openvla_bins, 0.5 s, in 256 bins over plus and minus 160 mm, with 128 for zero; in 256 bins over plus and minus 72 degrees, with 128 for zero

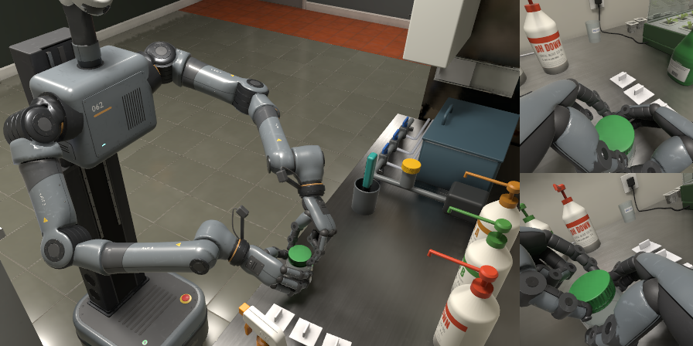R 91 226 1091, 76 17 63, 48 52 -71, 55, tips 18 11 124, 27 83 125, 6 82 124, -15 78 121. L 103 190 1073, -39 88 26, -70 -47 53, 31, tips 20 -13 124, 26 -75 125, 6 -45 63, -14 -43 56. Camera 883, 0 -80 -60

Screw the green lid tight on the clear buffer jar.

128 128 128 128 128 129 159 129 98 134 128 144 130 128 138 130 129 133 128 128 127 127 127 121 123 90 131 157 135 130 99 137 128 128 128 128 128 128
